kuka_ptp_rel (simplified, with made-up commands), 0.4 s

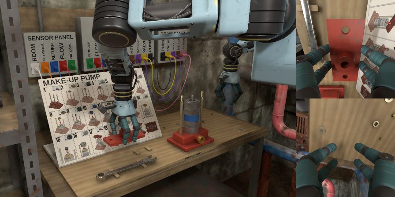R joints 80 82 -107 123 -107 69 -137, 358 -329 126, 1 0 -100, 100 2 1, 33, tips 18 -25 131, 19 25 131, -19 25 132, -19 -24 131. L joints 90 34 -122 87 -88 58 38, 496 183 87, 0 0 -100, 97 -24 0, 51, tips 18 33 130, 19 -34 131, -19 -34 131, -19 33 131. Torso joints 794. Base. Camera -110 757 464, 63 -73 -28, -76 -65 0

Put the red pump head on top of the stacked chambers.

R: PTP_REL {A1 0.04, A2 0.07, A3 0.02, A4 0.12, A5 0.00, A6 0.07, A7 0.03}
R: GRIP(32.6)
L: PTP_REL {A1 5.03, A2 -9.77, A3 3.65, A4 1.00, A5 4.43, A6 5.55, A7 8.86}
L: GRIP(35.6)
